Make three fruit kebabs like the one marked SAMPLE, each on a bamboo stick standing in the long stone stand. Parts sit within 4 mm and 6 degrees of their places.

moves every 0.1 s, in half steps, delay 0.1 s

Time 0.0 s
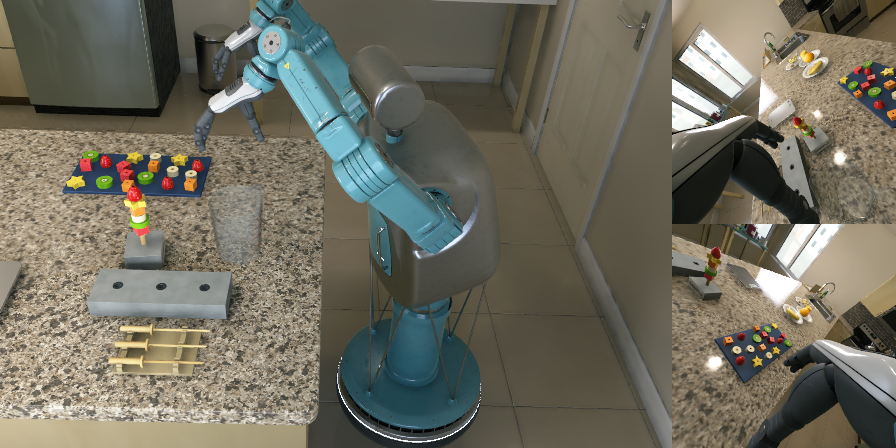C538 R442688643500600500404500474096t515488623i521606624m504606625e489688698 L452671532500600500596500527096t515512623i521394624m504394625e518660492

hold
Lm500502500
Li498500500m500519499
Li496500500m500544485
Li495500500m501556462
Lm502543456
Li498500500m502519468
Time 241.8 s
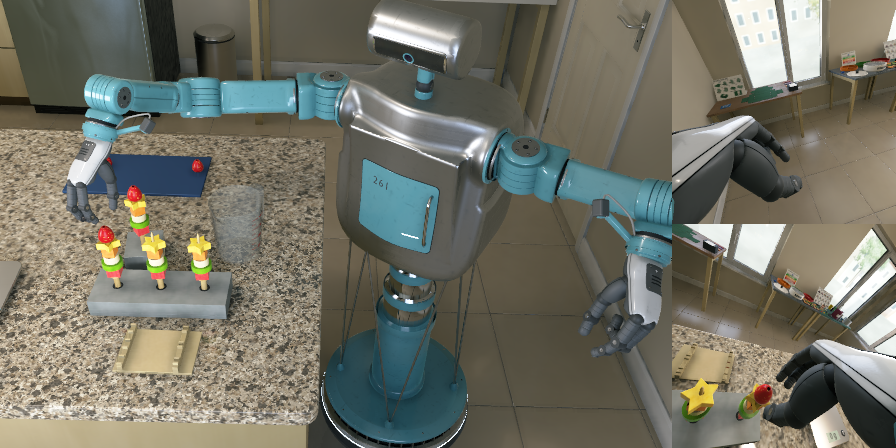C538 R392691499512599492447499415041t515518625i521573626m504574626e427674583 L600676410451587493486500599014t515473624i515433625m507456574e662672485

R463496603502518499500i500504500
R463506603502518499500
R465512602500518500500
R465516602500518500500
R465520602500520500500
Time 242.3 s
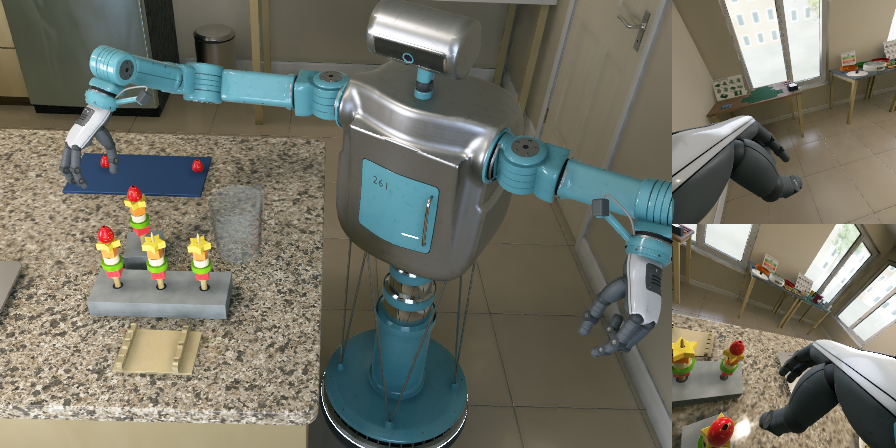C538 R383690525510599490434499425057t515511625i521582625m504583625e426676604 L600676410451587493486500599014t515473624i515433625m507456574e662672485

R464522600500520500500
R464526600502518499500
R464528600502518499500
R466532599500518500500
R466532599500518500500
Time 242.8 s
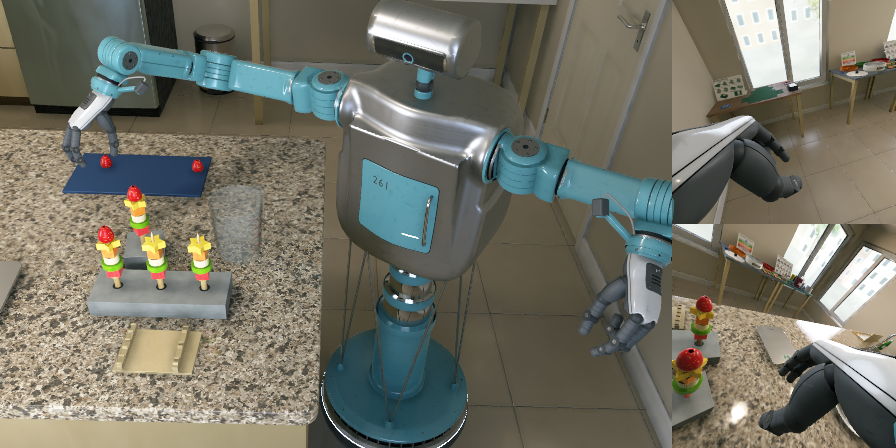C538 R374696552509599489422500437057t515511625i521582625m504583625e430677624 L600676410451587493486500599014t515473624i515433625m507456574e662672485

R466534599500518500500
R465536597500518500500
R465538597500518500500
R466540595500516500500
R466544595500516500500e518498530
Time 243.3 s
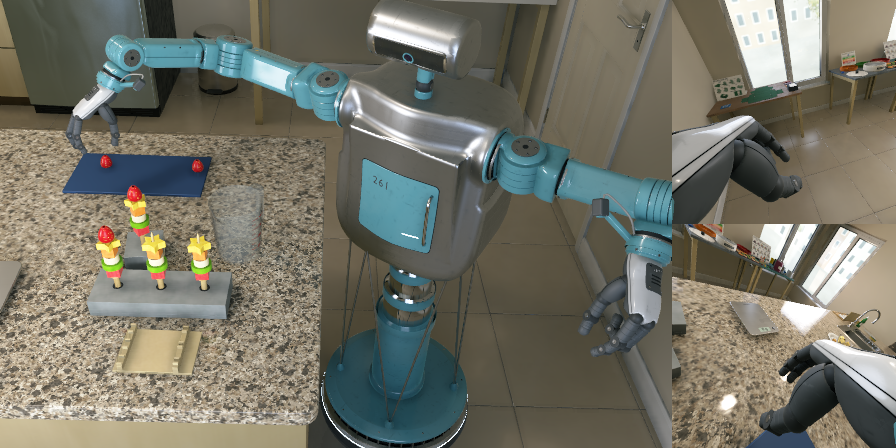C538 R365705578507599487413499451057t515511625i521582625m504583625e438674639 L600676410451587493486500599014t515473624i515433625m507456574e662672485

R465546593502518499500
R467548592500518500500
R468554590500516500500
R469560587500516500500
R473564579503514501500
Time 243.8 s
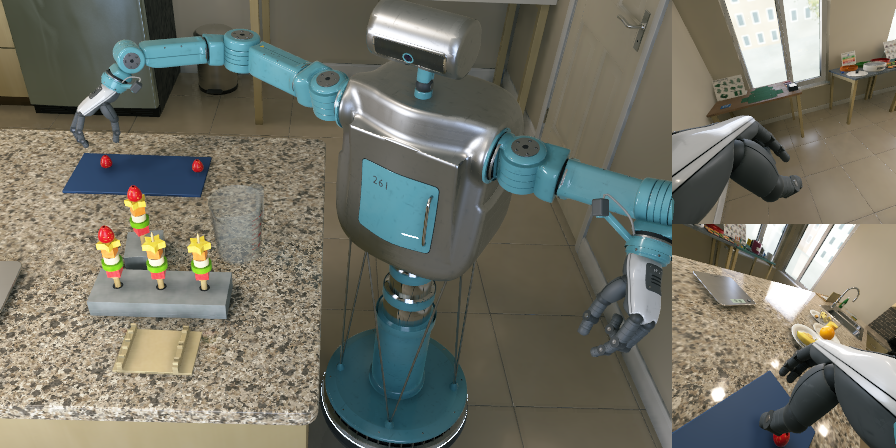C538 R356718602505599486407500464057t515511625i521582625m504583625e443673645 L600676410451587493486500599014t515473624i515433625m507456574e662672485

R477564563503512501500
R484560543500508500500
R491540521500504500500
R497520508
R500508500
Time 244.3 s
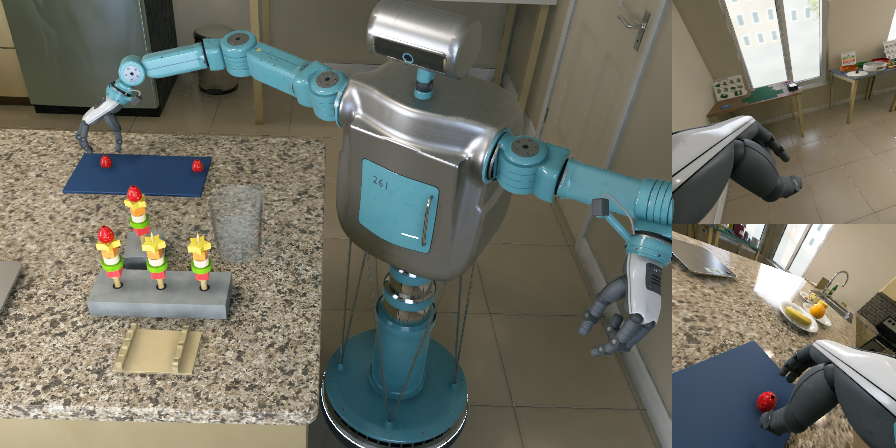C538 R351732616504599486404500473057t515511625i521582625m504583625e442675644 L600676410451587493486500599014t515473624i515433625m507456574e662672485

hold
hold
hold
R502510499t500506499i500495500m500495500
R501522497
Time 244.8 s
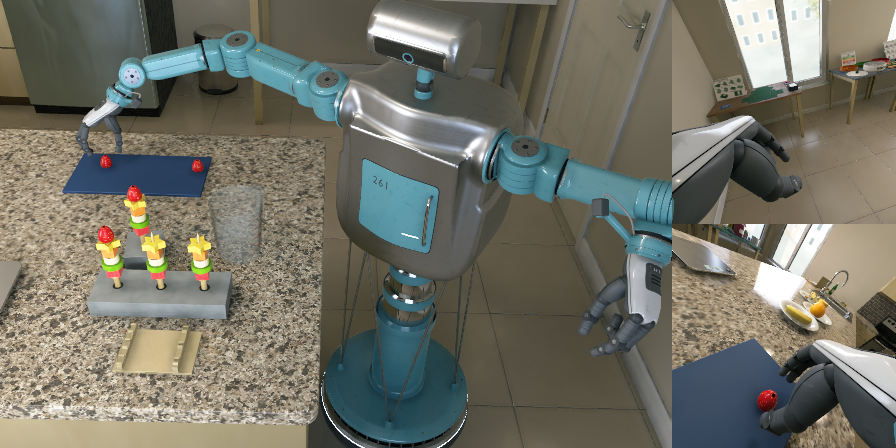C538 R351734616504599486404500473057t515511625i521582625m504583625e442675644 L600676410451587493486500599014t515473624i515433625m507456574e662672485

R501534497i500495500
R499536498t500504500i500495500m500495500
R500530500t500504500i500495500
R500520500i500495500m500496500
Rt500503500i500495500m500496500
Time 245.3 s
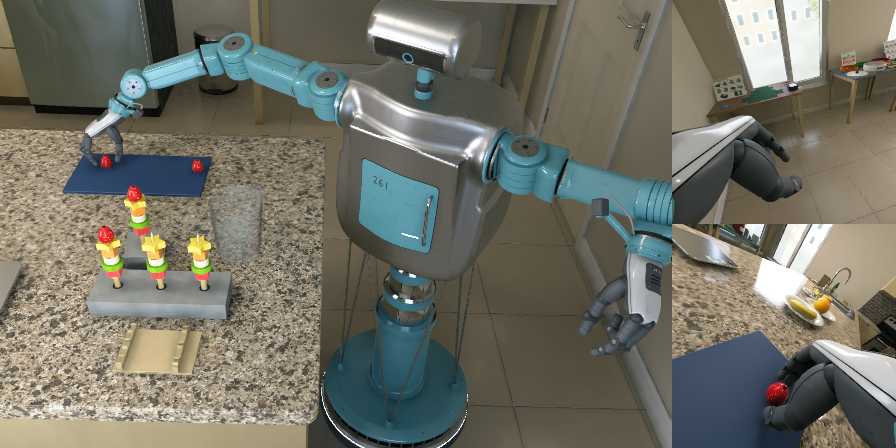C538 R351741616504599486404500473041t515519624i521574625m504575625e441676643 L600676410451587493486500599014t515473624i515433625m507456574e662672485

Rt500503500i500495500m500496500
R500500500t500503500i500495500m500496500
Rt500504500i500495500m500496500
Ri500495500m500496500
Rt500504500i500495500m500496500
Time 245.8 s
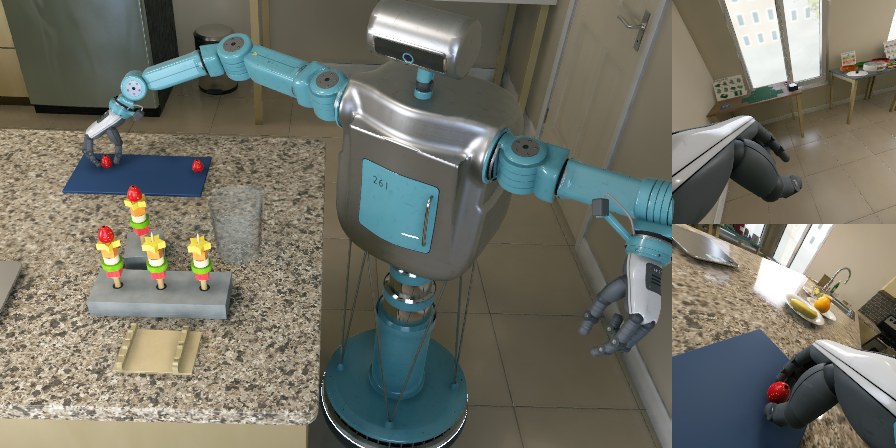C538 R351742616504599486404500473030t515523624i521566625m504569625e441676642 L600676410451587493486500599014t515473624i515433625m507456574e662672485

Ri500495500m500496500
Rt500499500i500499500m500496500
Ri500501500m500496500
Rm500496500
Rm500495500
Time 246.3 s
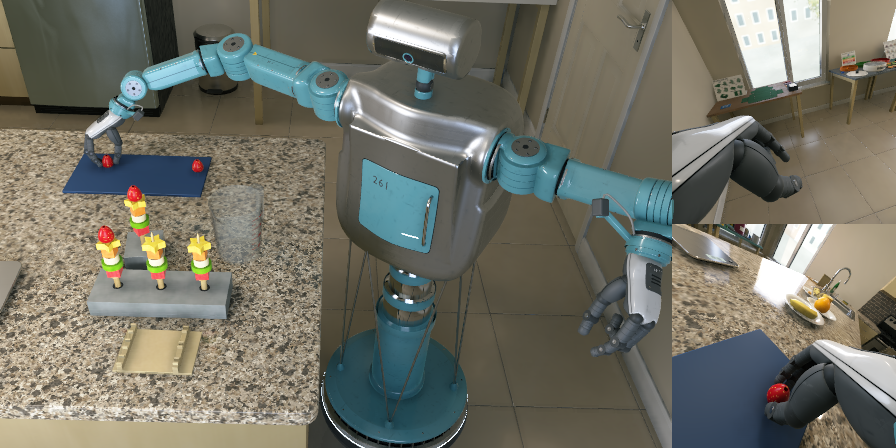C538 R351742616504599486404500473026t515523624i521564626m504563625e441676642 L600676410451587493486500599014t515473624i515433625m507456574e662672485

Rt500503500i500497500m501500500
Rt501508499i500495499
R500486500i500495498m500501499
R500462500t500508499i500495499m500497499
R508434486t500504499i500497499
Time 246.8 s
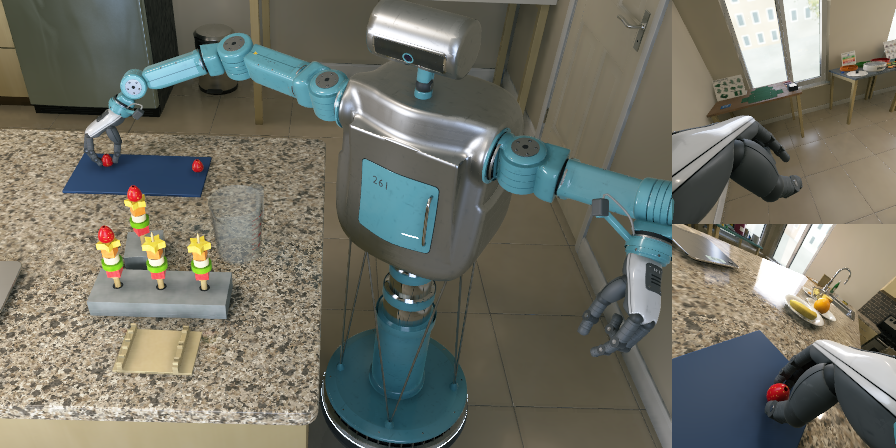C538 R351740616504599486404500473023t515525624i521562625m504563625e441676643 L600676410451587493486500599014t515473624i515433625m507456574e662672485

R519416467500496500500
R528412446500494500500m500498499
R537420430500492500500t500506499i499497499
R542430419500490500500e505498507
R544438414499488498500t500507499i499496499m500498499e503502501
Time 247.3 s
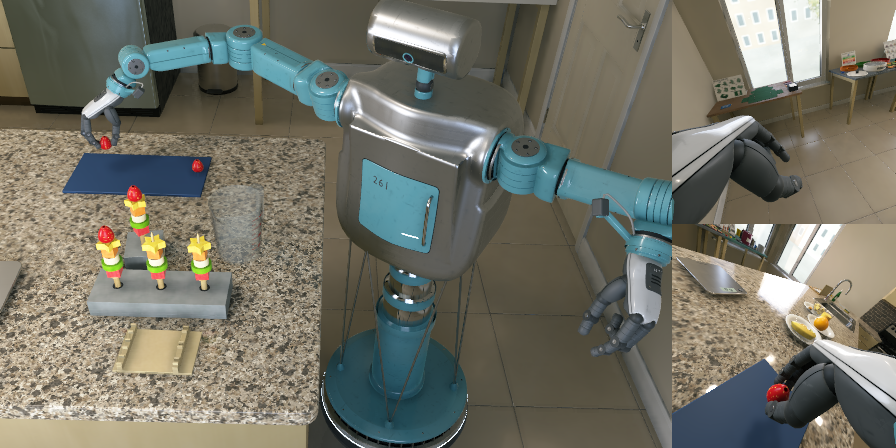C538 R358720604504599487405500469022t515525624i521562625m504562625e445672647 L600676410451587493486500599014t515473624i515433625m507456574e662672485

R546442409499488498500i500496499
R548448408499488498500t501507499
R549452406500488500500
R549456406500488500500
R548458404499488498500
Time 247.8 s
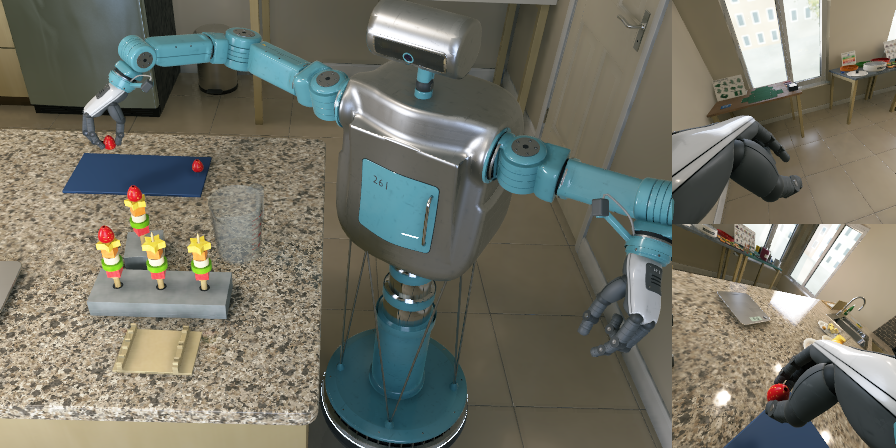C538 R370705580505599488409500459022t515525624i521562625m504562625e443672645 L600676410451587493486500599014t515473624i515433625m507456574e662672485

R550458403499488498500
R550462403500488500500
R550464403500488500500
R552466402498488501500
R551468401497488499500t500505499i500497500
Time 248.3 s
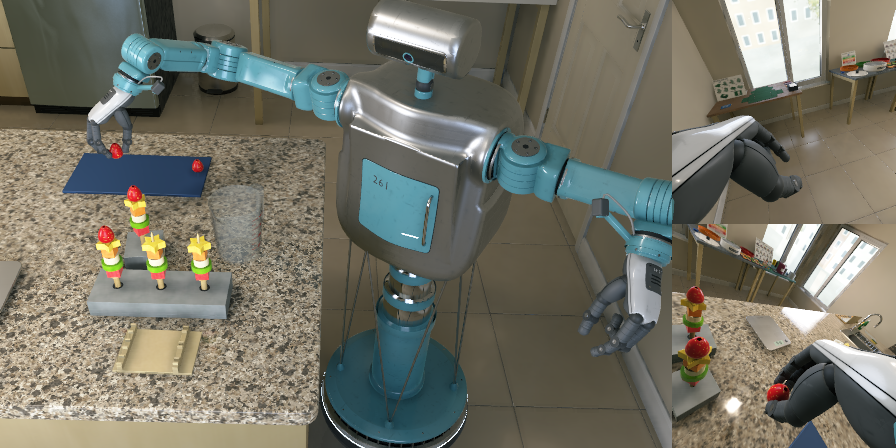C538 R383695555507599488414500449022t515525624i521562625m504562625e435675633 L600676410451587493486500599014t515473624i515433625m507456574e662672485

R551472401499488498500t500506499
R551474401500488500500t500505499i500497499e473500418
R553476400500488500500t500504499m500498500
R553478400500488500500t500505499
R553484398500486500500
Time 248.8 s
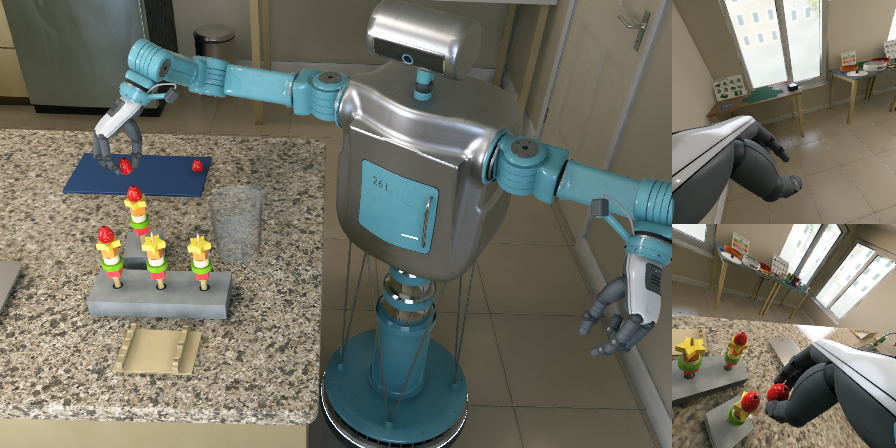C538 R397688528509599489420500440022t515525624i521562625m504562625e427676613 L600676410451587493486500599014t515473624i515433625m507456574e662673485

R553490398500486500500
R554498397500488500500
R553506400498488501500
R547522411498488501500
R538542427500492500500
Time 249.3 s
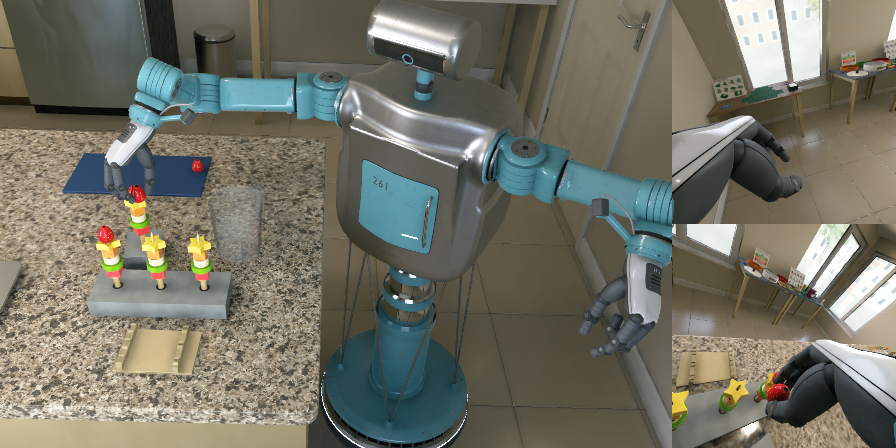C538 R410687502510599490427500431022t515525624i521562625m504562625e426676589 L600676410451587493486500599014t515473624i515433625m507456574e662673485

R524544452500496500500
R511530479
R503514497498498501500
R501506502
hold
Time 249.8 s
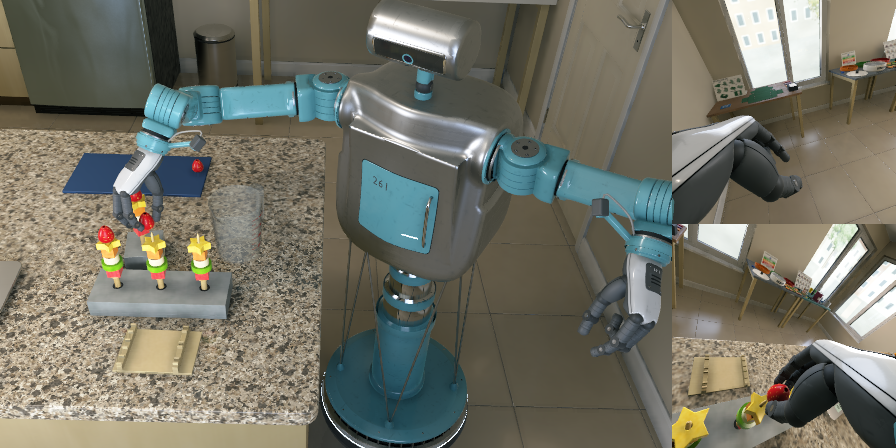C538 R415695493510599490430500429022t515525624i521562625m504562625e427679581 L600676410451587493486500599014t515473624i515433625m507456574e662673485

hold
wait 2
R506504498
R513510495501500497500
R511514496
R504514499
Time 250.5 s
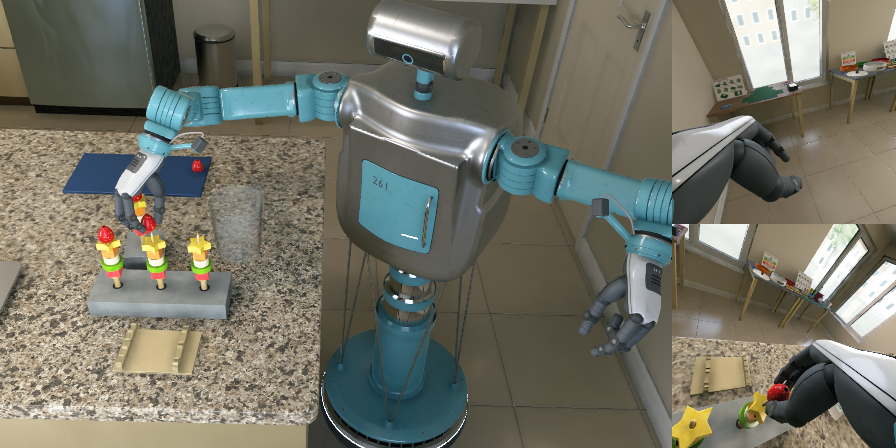C538 R416696493510599490430500429022t515525624i521562625m504562625e427680581 L600676410451587493486500599014t515473624i515433625m507456574e662673485

R500512500
R500510500
hold
hold
hold
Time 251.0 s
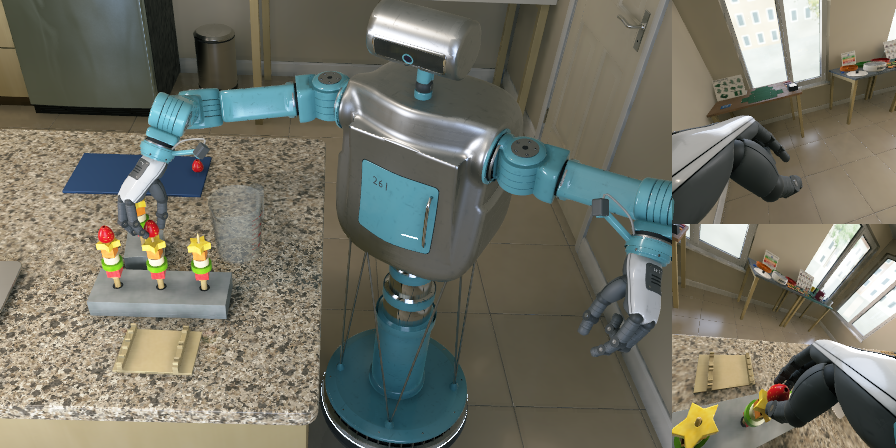C538 R416699493511599490430501429022t515525624i521562625m504562625e427681582 L600676410451587493486500599014t515473624i515433625m507456574e662673485

R500512500
R500522500
R500524500
R500516500
R500508500
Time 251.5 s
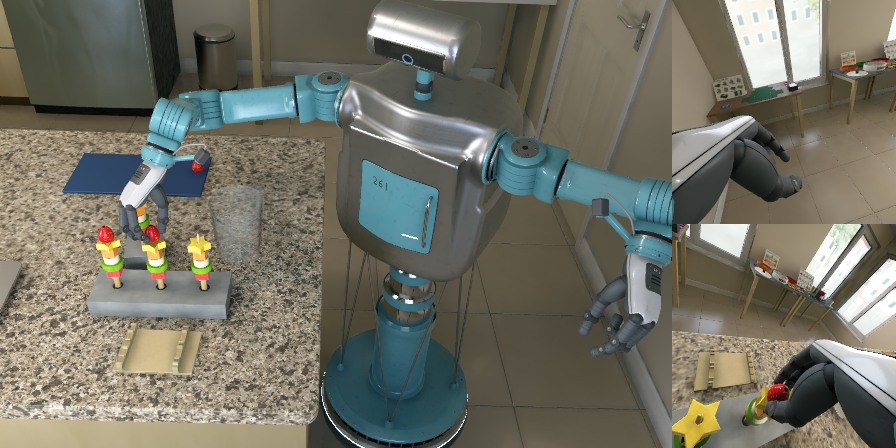C538 R416702493511599490430501429022t515525624i521562625m504562625e427683582 L600676410451587493486500599014t515473624i515433625m507456574e662673485

Rt501505499i500498500m500497499
hold
hold
Rt500502500i500499500m500499500
Rt499500500i500500499m500501500
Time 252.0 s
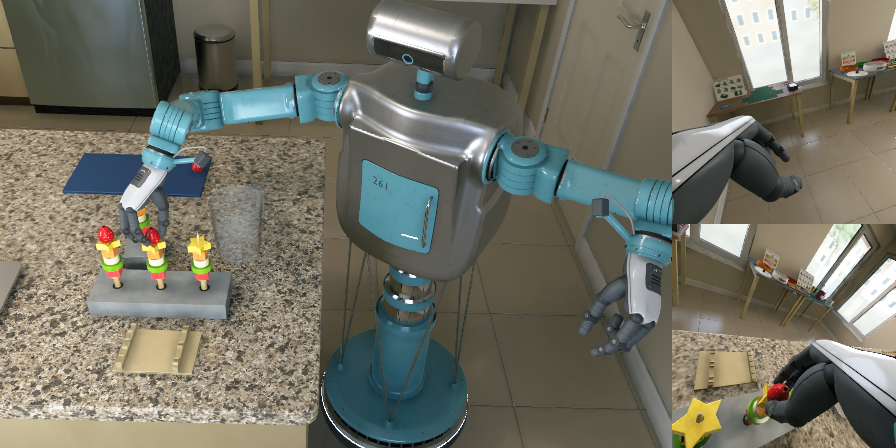C538 R416703493511599490430501429022t515525624i522562626m504562625e427683583 L600676410451587493486500599014t515473624i515433625m507456574e662673485

R500498500t500499500i500501500
R500492500t500498500i500502500m500502500e500488500
R501468502t500498500i500503500m500502500
R499446509t500497500i500503500m500503500
R499438535500496500500t500492500i500511500m500511500
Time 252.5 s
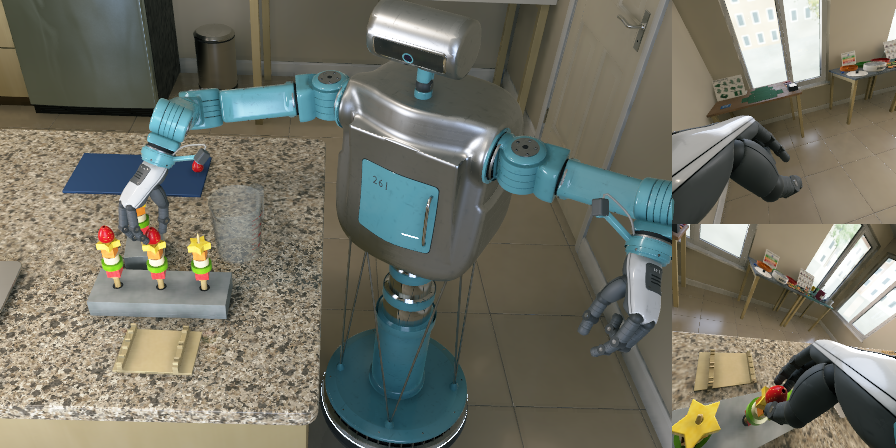C538 R416700493511599490430501429026t515523624i522564626m504564626e427681582 L600676410451587493486500599014t515473624i515433625m507456574e662672485

R498442565500492500500t500488500i500516500m500516500
R496462594500488500500t500489500i499515500m500515500
R496482607500486500500t500494500
R496500611500486500500t500499500
R494510612502486499500
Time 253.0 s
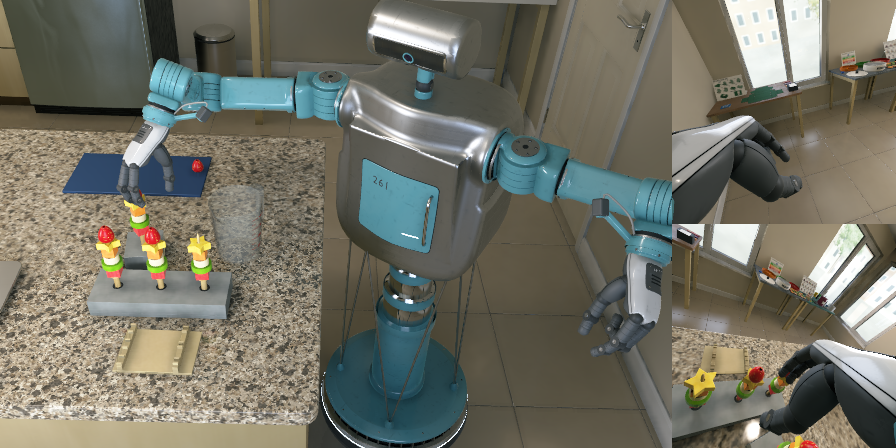C538 R416689511511599490435500424056t515511625i521581626m504582626e425678597 L600676410451587493486500599014t515473624i515433625m507456574e662672485

R494518612502486499500
R496520611502486499500
R496524611502486499500
R495526609500486500500
R497530608499488498500
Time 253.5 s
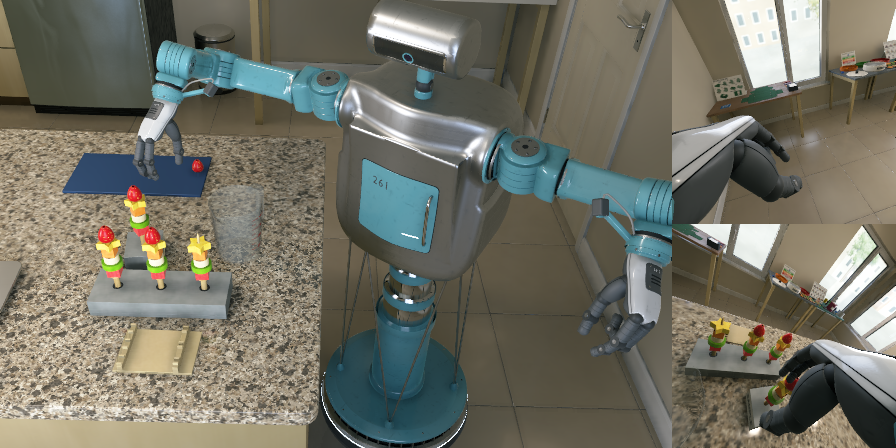C538 R415693540512599493445500416056t515511625i521582626m504583626e433676629 L600676410451587493486500599014t515473624i515433625m507456574e662672485

R497532608501488497500e575468599
R495534607502488499500e576480584
R494538605500486500500
R496542605500486500500
R496542605502486499500
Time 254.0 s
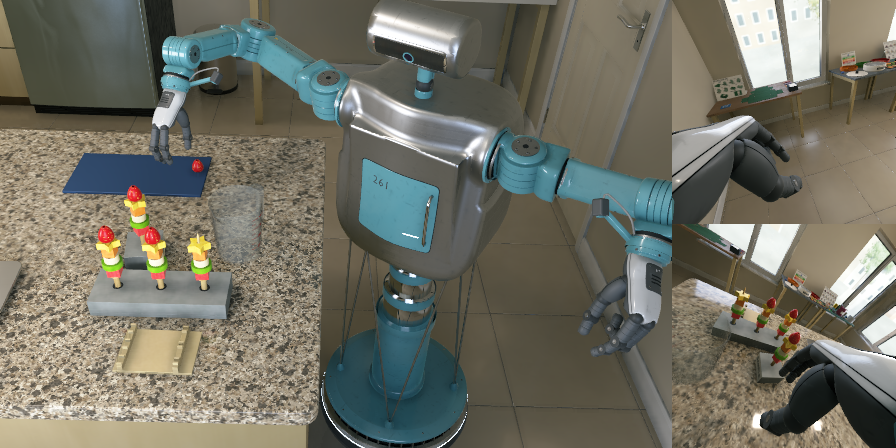C538 R414702568513599494455500411056t515511625i521582626m504583626e453669654 L600676410451587493486500599014t515473624i515433625m507456574e662672485

R495544603502488499500
R495548603502488499500
R496552600500488500500
R497556598501486502500
R496562594503488501500
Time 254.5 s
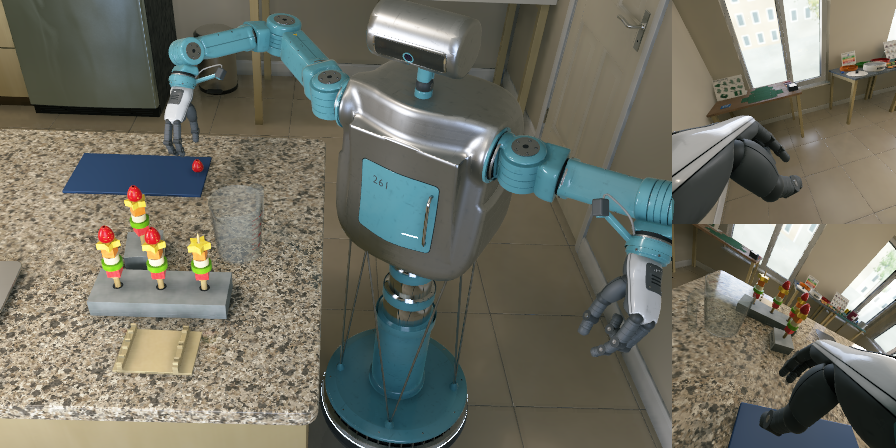C538 R414714595514599495466500406056t515511625i521582626m504583626e469670665 L600676410451587493486500599014t515473624i515433625m507456574e662672485

R495568586502488499500
R496568566502492499500e516528507
R498562546503494501500
R499542524
R499520509
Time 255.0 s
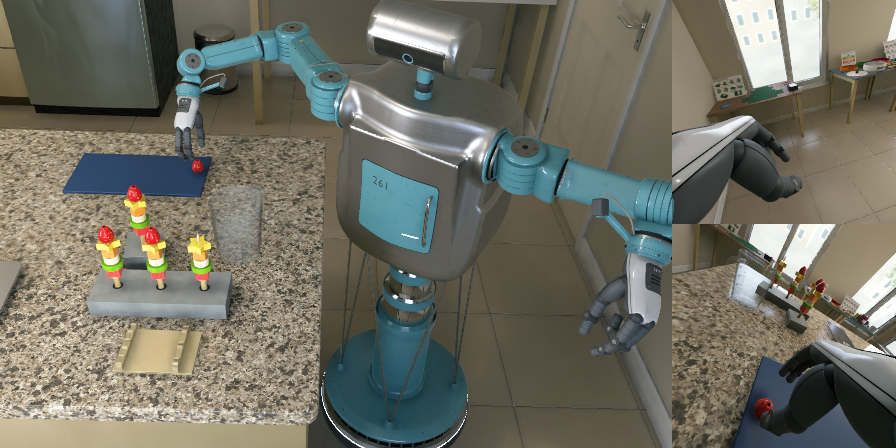C538 R413731615514599496474500403056t515511625i521582626m504583626e475676668 L600676410451587493486500599014t515473624i515433625m507456574e662673485

hold
R500502500
hold
hold
hold
R501512497t500506500i500495500m500495500
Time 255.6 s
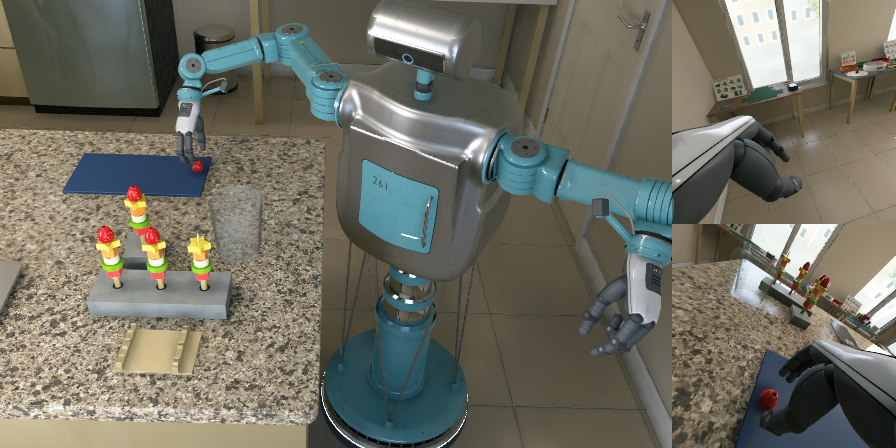C538 R413733616514599497474501403056t515511625i521582626m504583626e475677668 L600676410451587493486500599014t515473624i515433625m507456574e662673485

R500524496497500499500
R499534496i500495500m500494500
R499536498t500504500i500494500m500494500
R499528498t500504500i500494500m500494500
R500518500t500504500i500494500m500494500
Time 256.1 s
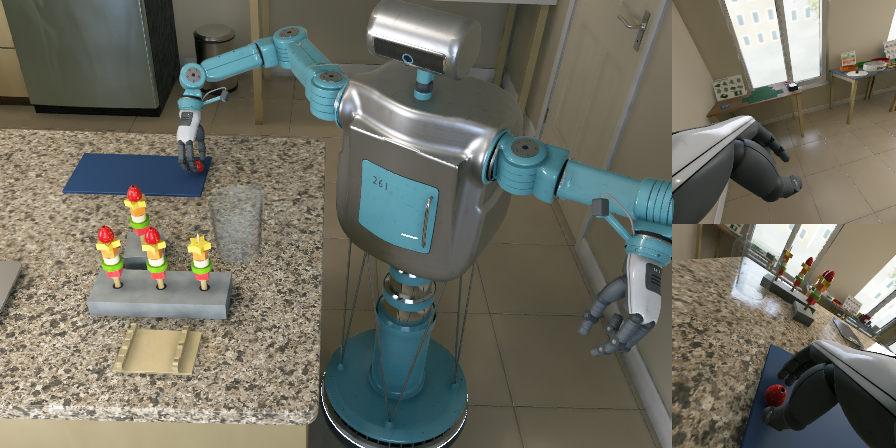C538 R413741615514599496474500403042t515518625i521575626m504575626e474679667 L600676410451587493486500599014t515473624i515433625m507456574e662673485

R500510500t500504500i500494500m500494500
Rt500504500i500494500m500494500
Rt500505500i500494500m500494500
Rt500505500i500494500m500494500
Rt500505500i500494500m500494500
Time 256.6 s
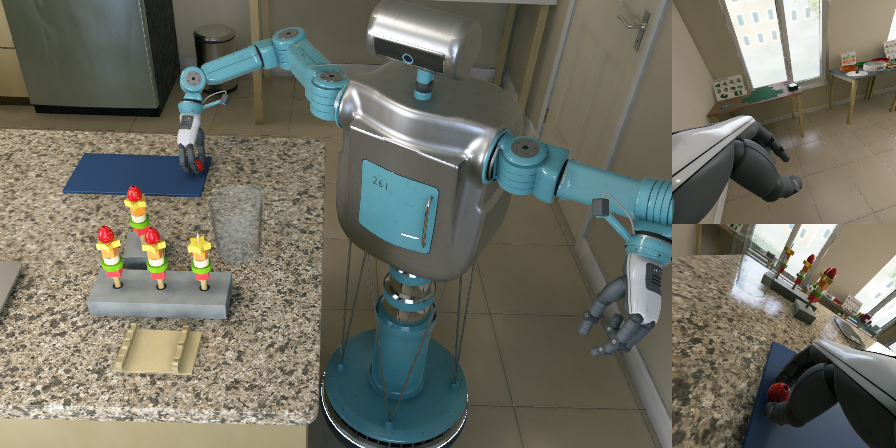C538 R413742615514599496474500403027t515524625i521566626m504566626e473680667 L600676410451587493486500599014t515473624i515433625m507456574e662673485

Rt500501500i500498500m500494500
Rt500504499i500497499m500499499
Rt500509498i500496498m500499498
hold
Rt500509498i500495499m500497499
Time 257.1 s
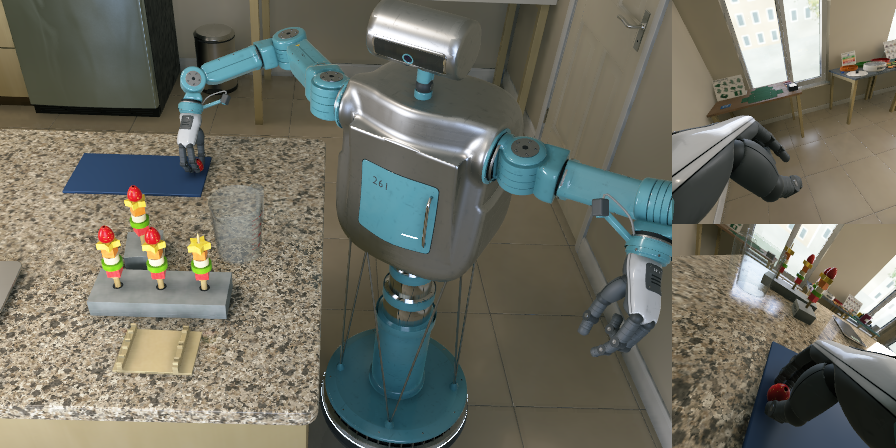C538 R413742615514599496474500403023t515525625i521563625m504564625e473680667 L600676410451587493486500599014t515473624i515433625m507456574e662673485

hold
R500488500m501496499
R500466500
R503450486
R509444462
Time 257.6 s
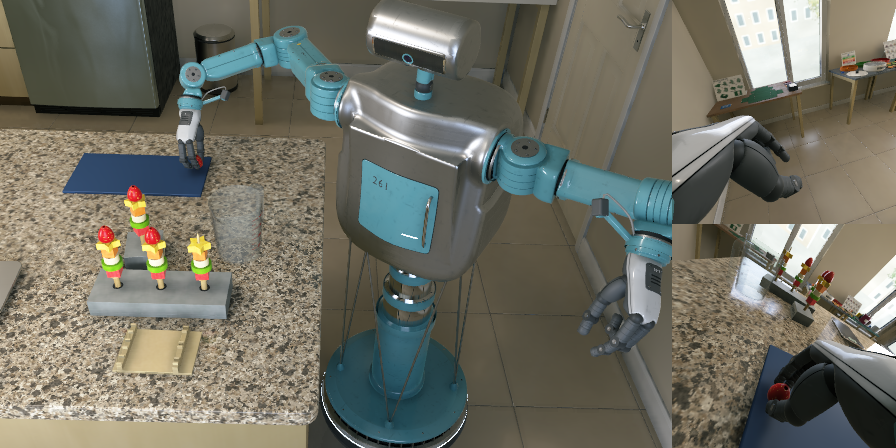C538 R413738615514599496474500403022t515526624i521562626m504563625e474679667 L600676410451587493486500599014t515473624i515433625m507456574e662673485

R514444437
R517446418
R519450407
R520452402
R519454400
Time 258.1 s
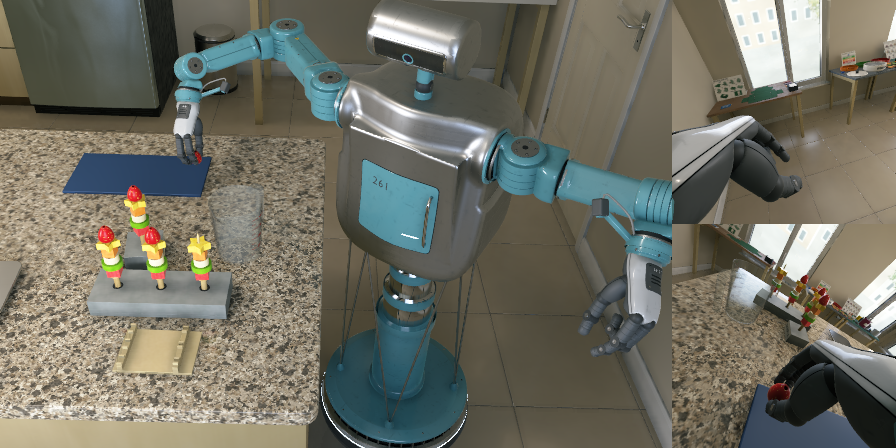C538 R417724596514599496474500403022t515526624i521562626m504563625e470673666 L600676410451587493486500599014t515473624i515433625m507456574e662673485

R519456400
R521458400
R523458399e439504459
R523460399
R521460400
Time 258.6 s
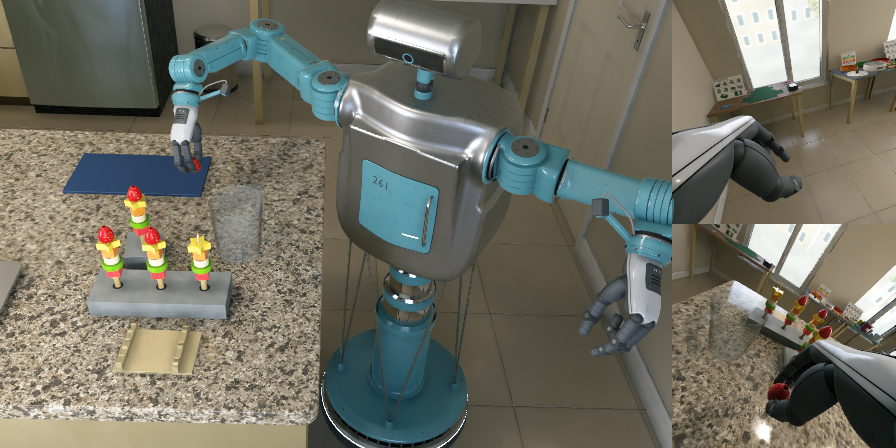C538 R422712569514599497474500403022t515526624i521562626m504563625e457671658 L600676410451587493486500599014t515473624i515433625m507456574e662672485

R521462400
R520462398
R520464398t501508499
R520466398
R522466397
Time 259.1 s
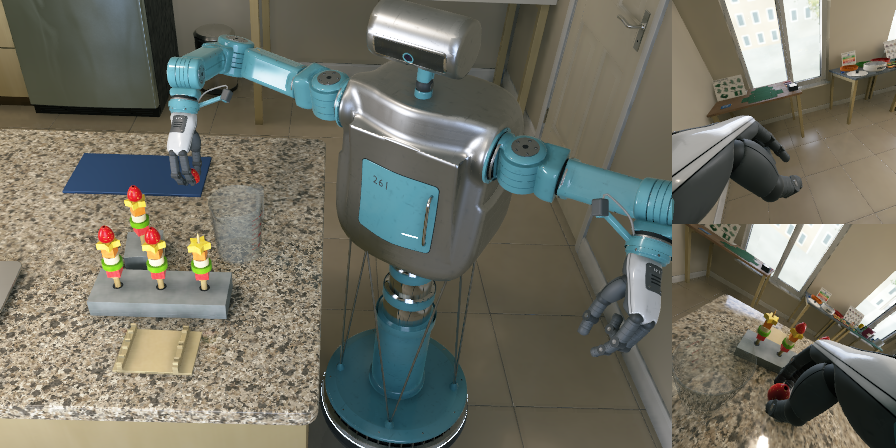C538 R427703543514599496474500403022t515526625i521562626m504563625e438674639 L600676410451587493486500599014t515473624i515433625m507456574e662672485

R521468395498498501500
R521470395
R521472395e474496388
R523476394
R523480394
